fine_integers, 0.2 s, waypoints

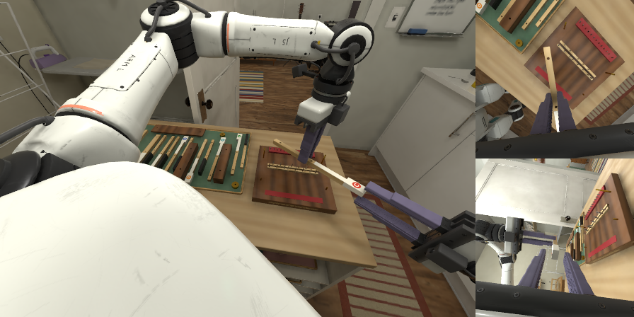R 489 36 1016, 0 100 -1, 0 -1 -100, 40. L 489 195 1024, 0 0 -100, 100 0 0, 11. Base. Head 48 44. Camera 125 61 1349, 48 53 -70, 75 -67 0
48907,3554,101633,-15768,-9,6,3978,48876,19504,102445,22239,22177,-85,1149,0,0,0,8416,7713

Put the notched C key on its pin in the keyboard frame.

48944,977,101649,-15740,-15,5,3978,48997,19874,102342,22479,21935,-85,8,-15,0,-3,8413,7712
